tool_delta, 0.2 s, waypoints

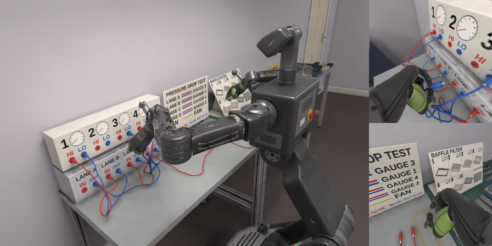R 234 549 1500, -57 81 -12, -7 9 99, 4, tips 17 33 107, 18 61 108, 6 43 74, -10 40 66, -22 39 59. L -240 563 970, -13 87 48, 78 -21 59, 0, tips 17 -38 106, 21 -54 108, 7 -45 62, -10 -43 56, -22 -42 51. Base. Camera 738, -3 42 91, 100 6 0

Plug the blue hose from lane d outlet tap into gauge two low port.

R500500500500500500501t500500500i500500500m500500500r500500500l500500500 L525459507504505485500t501494497i499506497m500500500r500500500l501501501 B500500500
